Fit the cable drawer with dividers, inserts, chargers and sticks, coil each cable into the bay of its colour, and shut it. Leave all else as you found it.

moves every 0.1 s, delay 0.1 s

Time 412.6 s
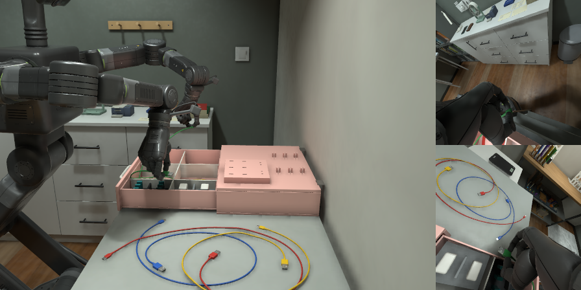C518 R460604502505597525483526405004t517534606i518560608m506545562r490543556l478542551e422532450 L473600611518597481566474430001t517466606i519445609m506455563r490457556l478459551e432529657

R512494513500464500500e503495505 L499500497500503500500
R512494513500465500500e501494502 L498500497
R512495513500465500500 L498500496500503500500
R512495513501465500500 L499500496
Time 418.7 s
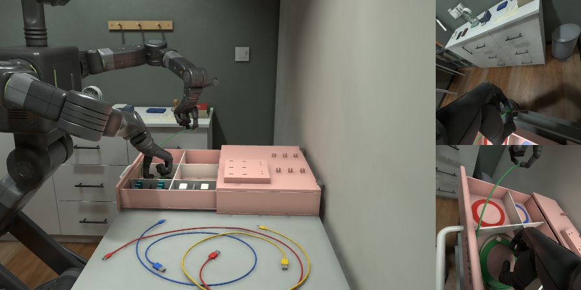C518 R447623543494600494575508565014t517527606i517568608m506544574r490540565l478539560e424549455 L472601607516597480559474423001t517466606i519445609m506455563r490457556l478459551e433529654

R499458483495506507500 L498497488500517500500
R498464471496510506500 L497496483500524500500t501489494i502512493
R497472458497514505500 L497495478500528500500
R497478449497517505500 L497495477500530500500
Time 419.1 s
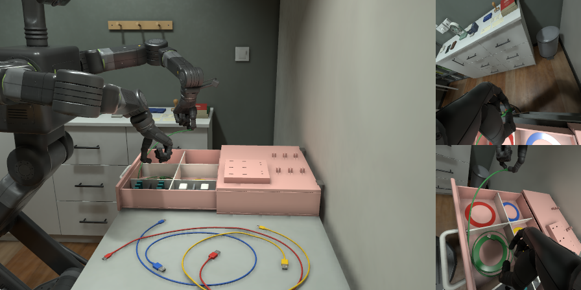C518 R447607533484598489581519555014t517527606i517568608m506544574r490540566l479539560e420535449 L471600601509597476534474410001t517466606i519445610m506455563r490457556l478459551e435528652

R497482446498519504500e466485466 L498496477500531500500
R497484448498520504500e465489469 L498496478500531499500e505493489
R499486455499523503500e469493475 L498496478500531499500
R500488463499526502500 L498495478500531500500
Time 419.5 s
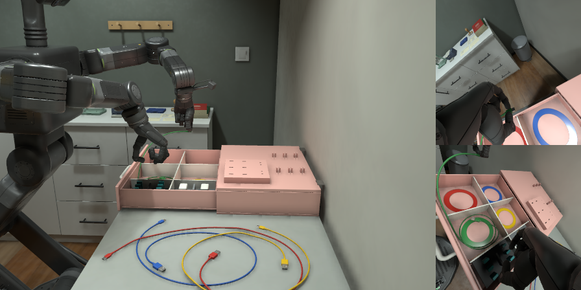C518 R445601514477597492591524534014t517527606i517568608m506544574r490540566l479539560e410531438 L471599593500597474498474403001t517466606i519445610m506455563r490457556l478459551e436527648

R501491471499529500500 L497497477500531500500
R502493476499530499500 L497497475499531499500
R503494479499531499500 L494498469499530498500
R503493479499532499500 L491498463499530497500
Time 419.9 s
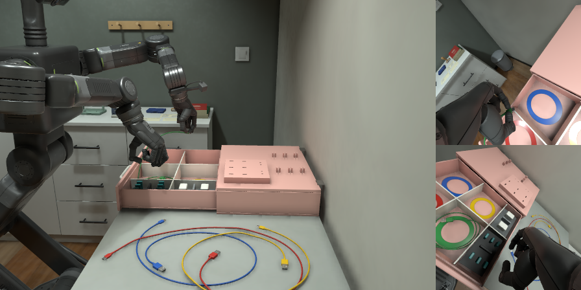C518 R446598503475597501597525496014t517527606i517568608m506544574r490540566l479539560e402530433 L469598583490597476458474413001t517466606i519445610m506455563r490457556l478459551e438525645

R503493479500533499500 L488499457499530497500
R502493478500532499500 L487500454499530496500
R502494479499532499500e499495499 L486501452498530496500
R502493479499532499500 L486501451498530496500
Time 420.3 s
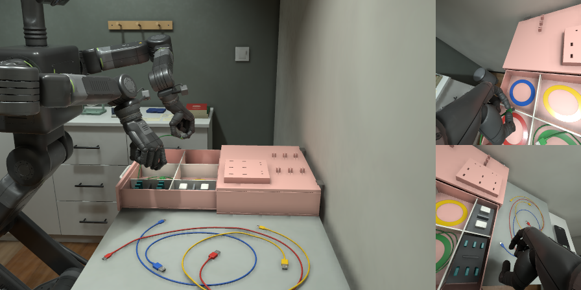C518 R448595494480597512583523450014t517527606i517568608m506544574r490540566l479539560e399530431 L464598564485597481422477442001t517466606i519445610m506455563r490457556l478459551e441525634

R502493480499533499500 L486501451497529496500e506498474
R502493480499533499500 L486501451496529496500
R502494480499533500500 L485503451494527496500
R502494480499532500500 L484507452493525495500
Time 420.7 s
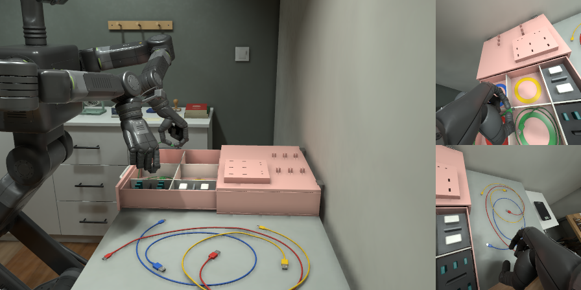C518 R449593485488597519553522418014t517527606i517568608m506544574r490540566l479539560e399529431 L458599544483597483405479478001t517466606i519445610m506455563r490457556l478459551e444525623

R502493481499530500500 L484510452490522494500
R502493483498528500500 L484514450488521494500
R502495487499522500500 L484515450487519495500
R501496492499515500500 L484516450486519496500
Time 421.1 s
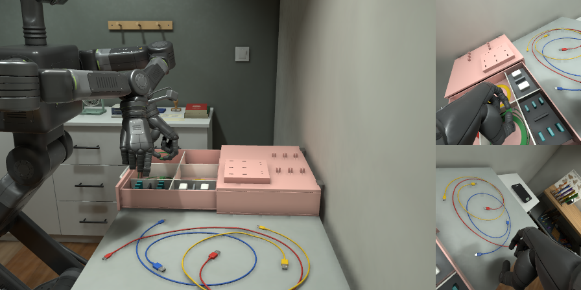C518 R450591479495598520522521405014t517527606i517568608m506544574r490540566l479539560e400529431 L453603526484596476401485505001t517466606i519445610m506455563r490457556l478459551e445530616

R500498496500508500500 L484516451486519497500
L484516455486519497500
L488513470489519498500
R499498501499500500500 L492511490492519498500t503490495i502512492
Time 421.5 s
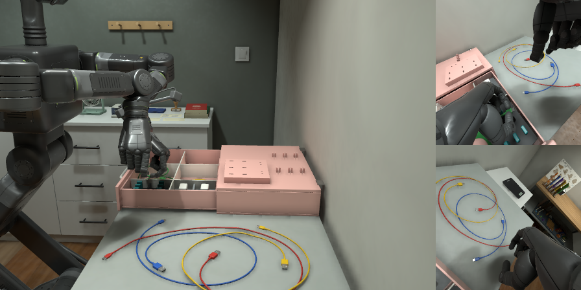C518 R451591477497598521512521403014t517527606i517568608m506544574r490540566l479539560e400529432 L446610505479591464407493537001t517466606i519445610m506455563r490457556l478459551e445542608

L498506518497518498500
L501503540500517497500
R499499502 L504501552503517497500e499473542
Re498499499 L503502555504518496500e496468538
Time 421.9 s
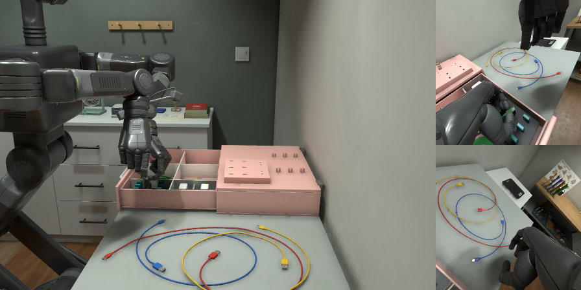C518 R451591477497598520512520403014t517527606i517568608m506544574r490540566l479539560e400529432 L446612515474591467417497556001t519466607i518445609m506455563r490457556l478459551e445541616

L502505551506519496500e495466528
L501509544507519495500e494467517
L499516534509518492500
L498518522511517489500
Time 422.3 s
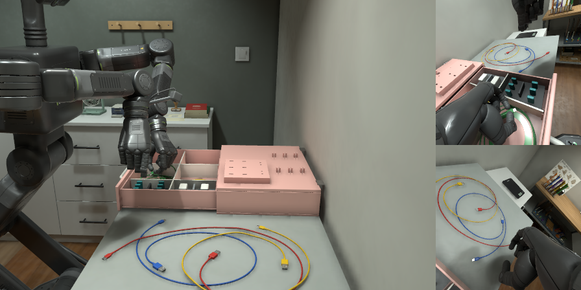C518 R451590477497598520512520403014t517527606i517568608m506544574r490540566l479539560e400527432 L447616535475596484436497577001t519466607i519445609m506455563r490457556l478459551e443527628

L496524513513514486500t499489494
L498520505513510483500e504515487
R499498501 L497516502510506485500e504520492
L498510501506504489500e503517496
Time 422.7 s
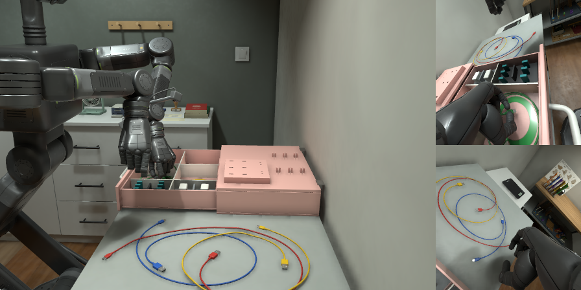C518 R451591477497598520512520403014t517527606i517568608m506544574r490540566l479539560e400528432 L447624539492600501447495585001t519466607i518445609m506455563r490457556l478459551e444528624

L499504501503502494500e501510496
hold
hold
hold
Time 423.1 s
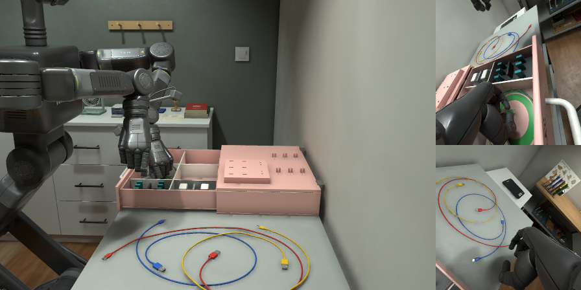C518 R451591477497598520512520403014t517527606i517568608m506544574r490540566l479539560e400528432 L447626539499600505449495586001t518466607i519445609m506455563r490457556l478459551e444533623

hold
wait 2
R499498502
hold
R499498502 L499499502
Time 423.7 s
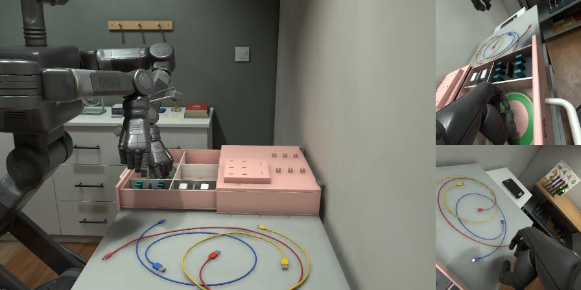C518 R451591477497598520512520403014t517527606i517568608m506544574r490540566l479539560e400528432 L447626539499600505449495586001t518466607i519445609m506455563r490457556l478459551e444533623

hold
hold
hold
Lt500490494i502511493r500500501
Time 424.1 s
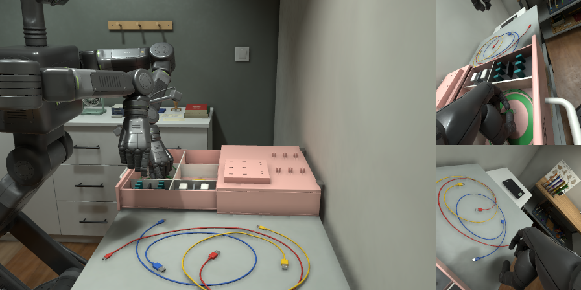C518 R451591477497598520512520403014t517527606i517568608m506544574r490540566l479539560e400528432 L447626539499600505449495586001t518466607i519445609m506455563r490457556l478459551e444533623

Lt500496498i501502496m500501505r500501502l500500502
Lt500503500i499493498m500500507r500501505l501503505
Lt500506500i497489499m500501509r500502505l500502504
Li497489501m500501507l500501504
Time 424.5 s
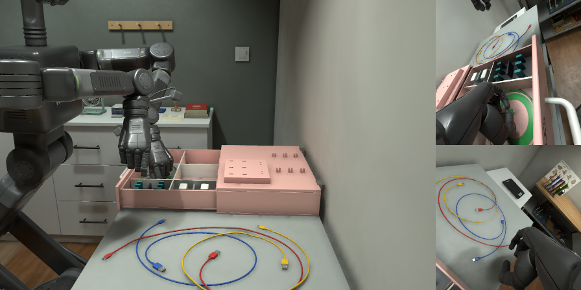C518 R451591477497598520512520403014t517527606i517568608m506544574r490540566l479539560e400528432 L447626539499600505449495586006t518469607i519439607m506456570r490458561l479461555e444533623

Li498495501r500500502l500500503
Li499499500r500500502l501500504
Lr500500502l501500504
Lr500500502l501500504
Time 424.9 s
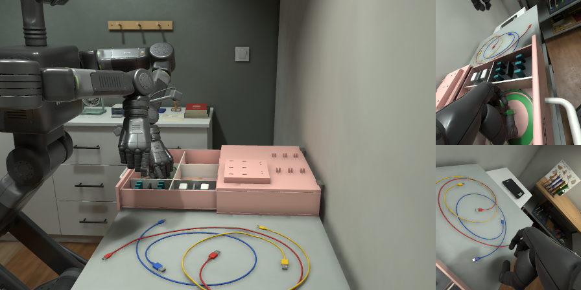C518 R451591477497598520512520403014t517527606i517568608m506544574r490540566l479539560e400528432 L447626539499600505449495586011t518472607i517434608m506457574r490459564l479461559e444533623

Lr500500502l500500503
L499495501501500501500l500500502
L500488501502500502500r500501501e499495501
L500477501503499503500e498483499
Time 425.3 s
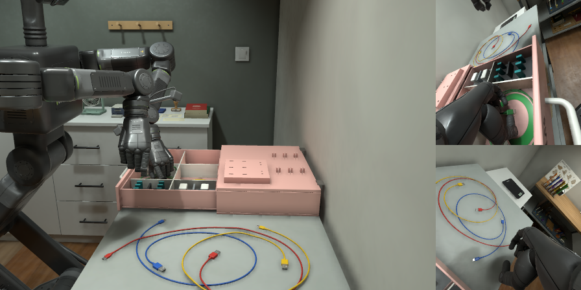C518 R451591477497598520512520403014t517527606i517568608m506544574r490540566l479539560e400528432 L447625539498600506448494586012t518472607i517434608m506457574r490459566l479461562e444532623

L502466502505498504500e497471499
L505462507506494505500l500500499e496471503
L510467514505488505500l500500498
L518476522503480504500
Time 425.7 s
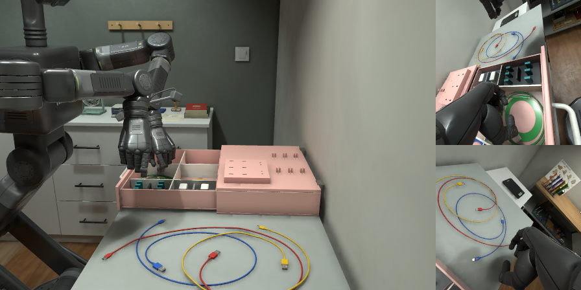C518 R451591477497598520512521403014t517527606i517568608m506544574r490540566l479539560e400528432 L449611542491599513442485580012t518472607i517434608m506457574r490460566l479461561e443522625

L524487529502474502500l500500498
L528492534501469501500
L529494535500468500500
L529495535500468500500
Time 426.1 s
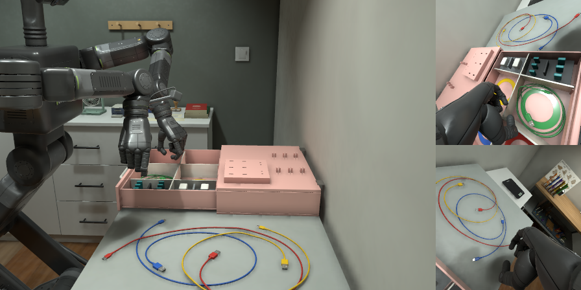C518 R451591477497598520512520403014t517527606i517568608m506544574r490540566l479539560e400528432 L458608552485598510419482556012t518472607i517434608m506457574r490460566l479461560e441520631

L528495534501469500500
L528494534501468500500
L528494534500468500500
L529494535500468500500e496497509
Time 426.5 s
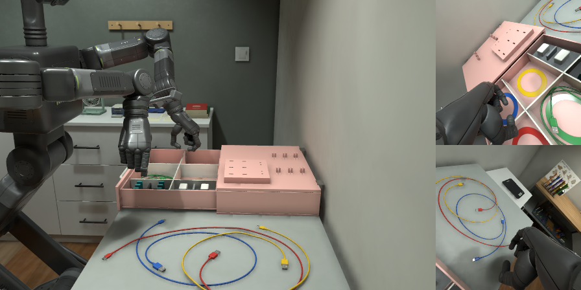C518 R451591477497598520512520403014t517527606i517568608m506544574r490540566l479539560e400528432 L469606565482598503403481516012t518472607i517434608m506457574r490460566l479461560e439520638

L529495535500469500500e497497506
L529494534500469500500
L528494534500469500500
L528495534500468500500
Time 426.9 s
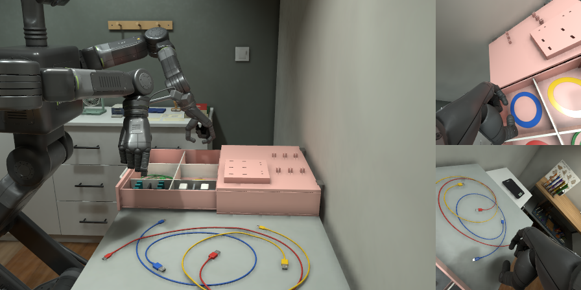C518 R451591477497598520512520403014t517527606i517568608m506544574r490540566l479539560e400528432 L481604578482598494405481474012t518472607i517434608m506457574r490460566l479461560e438519641

L528495534500468501500
L528495533500469501500
R499499501 L528494533500469500500
L528494534501468500500
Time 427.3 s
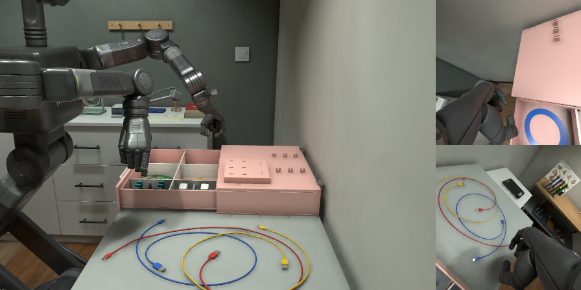C518 R451591477497598520512520403014t517527606i517568608m506544574r490540566l479539560e400528432 L493603591484598486425479437012t518472607i517434608m506457574r490460566l479461560e438520642

L528494534500468500500
L527495533500469500500
L526495531500470500500
L522495526500475500500
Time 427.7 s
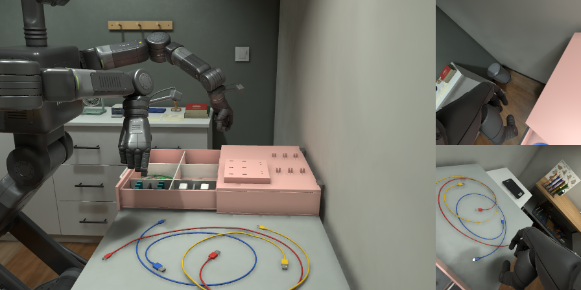C518 R451591477497598520512520403014t517527606i517568608m506544574r490540566l479539560e400528432 L505601604491598481459479411012t518472607i517434608m506457574r490460566l479461560e440523639

L516496519500482500500
L509497512500489499500
hold
hold
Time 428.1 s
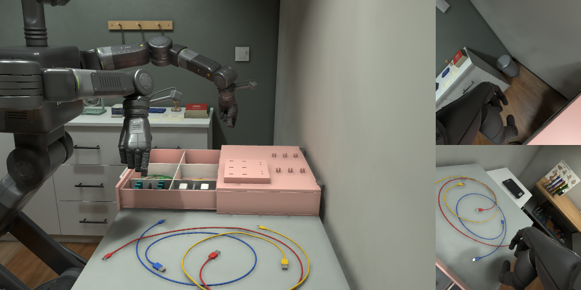C518 R451591477497598520512520403014t517527606i517568608m506544574r490540566l479539560e400528432 L511600610496598479480479404012t518472607i517434608m506457574r490460566l479461560e442527635

hold
B501498498
B503490494
B505480487
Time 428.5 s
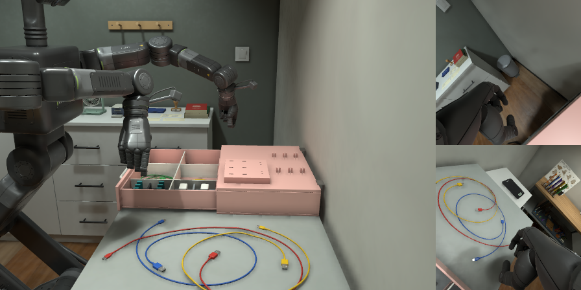C518 R450591477497598520512520403014t517527606i517568608m506544574r490540566l479539560e400528432 L512600609496598479480479404012t518472607i517434608m506457574r490460566l479461560e442527634

B508469479
B510459472
B512451467
B513445464
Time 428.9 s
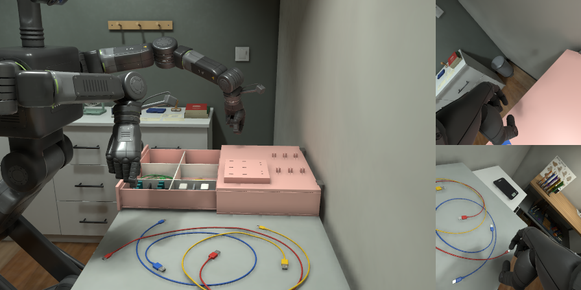C518 R448591456499598520505520402014t517527606i517568608m506544574r490540566l479539560e395529417 L517600584495598479473479406012t518472607i517434608m506457574r490460566l479461560e448527616

B514440460
B514437458
B514438457
B514440459
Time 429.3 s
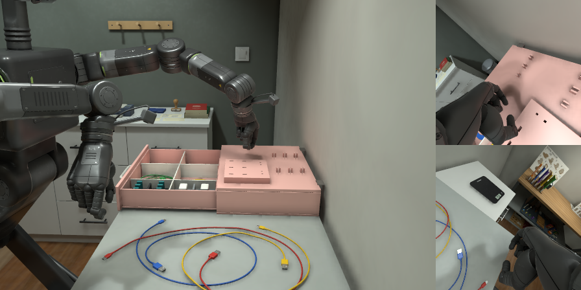C518 R438591415501598520492520402014t517527606i517568608m506544574r490540566l479539560e379528381 L524600533492598481461479410012t518472607i517434608m506457574r490460566l479461560e460526571

B513442461
B512448466
B511456470
B509464475
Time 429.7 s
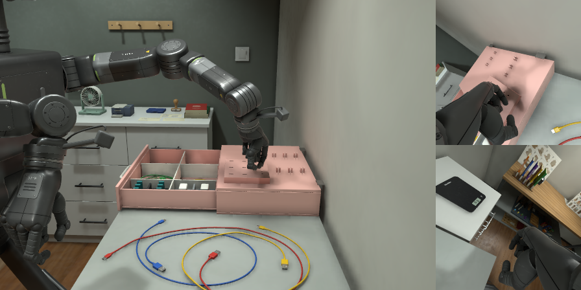C518 R426591384504598520482521404014t517527606i517568608m506544574r490540566l479539560e364528357 L524600492490598482452479415012t518472607i517434608m506457574r490460566l479461560e465526537

B506474481
B504484489
hold
hold
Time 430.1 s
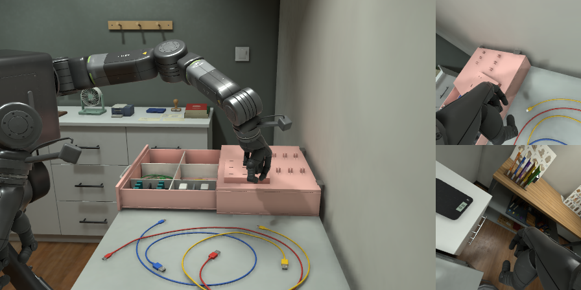C518 R420591374504598520478521405014t517527606i517568608m506544574r490540566l479539560e358528349 L523600478489598482449479417012t518472607i517434608m506457574r490460566l479461560e466526526

hold
hold
hold
hold
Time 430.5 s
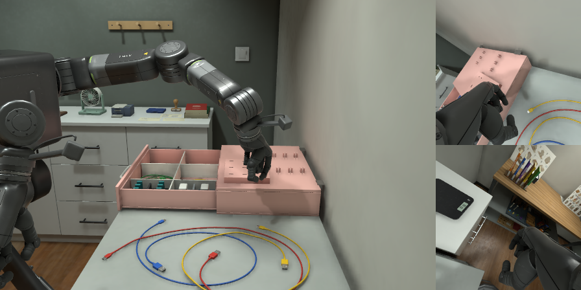C518 R421591375504598520478520404014t517527606i517568608m506544574r490540566l479539560e358528349 L523600480489598482449479417012t518472607i517434608m506457574r490460566l479461560e466527526

hold
hold
hold
R499499501501500499500 L499504501501500499500t499498499
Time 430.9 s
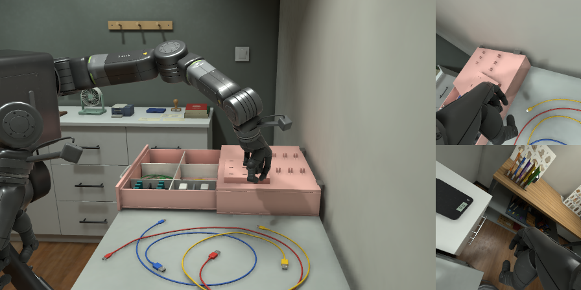C518 R421591374504598520478520405014t517527606i517568608m506544574r490540566l479539560e358528349 L523600479489598482449479417012t518472607i517434608m506457574r490460566l479461560e466527525

R499499500503500499500t500503499i500497499r500500499l500500499 L499511500503500498500t500497499i501503499m500500499
R499499499504500499500t500502500i500498500r500501500l501500500 L499522499506500497500t500498500i500502500m499500500
R500499499504500499500t500503499i500497499l500500499 L500530499508500495500t500498499i500502499
Rt500500501i500500501r500500501l500500501 L500535499509500494500t501494498i501505498m500500497r500500497l500500498
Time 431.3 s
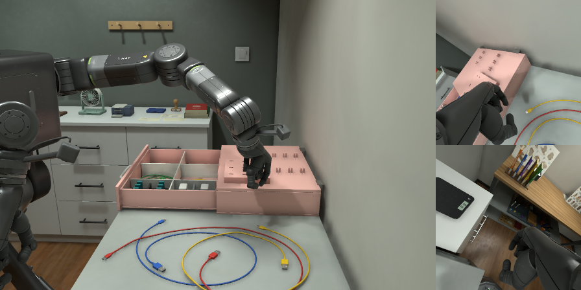C518 R421591374505597524479524405011t517529606i517566607m506544574r490540566l479539559e356529348 L523606479492599487448485416008t518470606i518436607m506457574r490460566l479461560e466529523

Rt500502499i500497499r500500499l500500499 L500534499509500494500t500501500i500501500m501500500r499500500l501500500
Rt500499501i500500501r500499500l501500500 L500527500507500496500t500498499i500503499m500500499r500500499l500500499
L499518500505500497500t499502501i499498501m500500502r500500502l500500501
Rr500500501l500500501 L499508501t500501501
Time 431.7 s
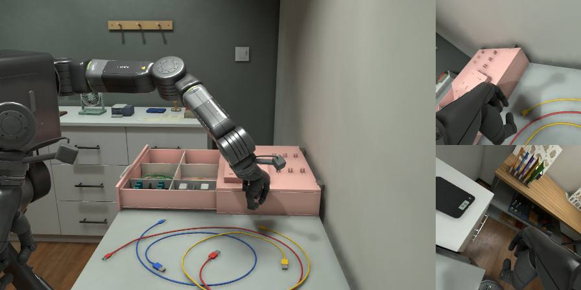C518 R421591374506597525479526406010t517529606i518565608m506544574r490540566l479539559e356529348 L524619478499600499448499415004t518467605i518439606m506457573r490460565l479461559e465538514

L499502501501500499500
hold
hold
L501504500e500510498
L503511498501499500500e497518492
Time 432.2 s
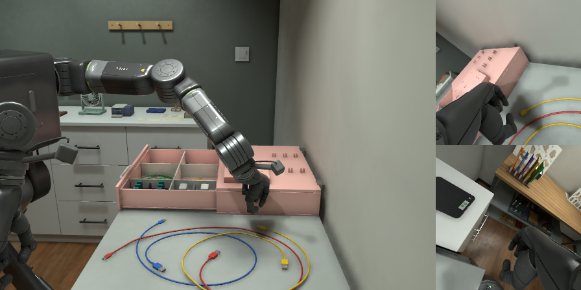C518 R421591374506597525479526406011t517529607i518565608m506544574r490540566l479539560e355529348 L524620478500600500448500415007t518469606i518437607m506457574r490460566l478461560e465539513

L505519497e495527486
L507523496501498499500
L505524498
L503522498
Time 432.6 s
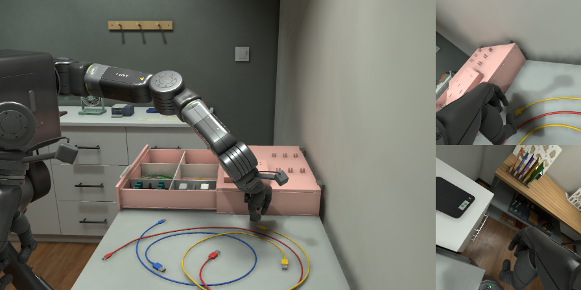C518 R421591374506597525479526406011t517529607i518565608m506544574r490540566l479539560e356529348 L526628477500600501449501414007t518469606i518437607m506457574r490460566l478461560e462550506

L501516500
L500510501
L499504502
hold
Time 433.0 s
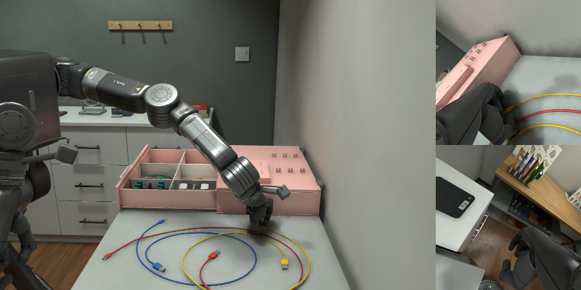C518 R421591374506597525479526406011t517529607i518565608m506544574r490540566l479539560e356529348 L527633476501600501450501414007t518469606i518437607m506457574r490460566l478461560e460554504

hold
Lt499498501i500502501
Lt500495501i501504501
Lt500495500i501504500
Li500505500
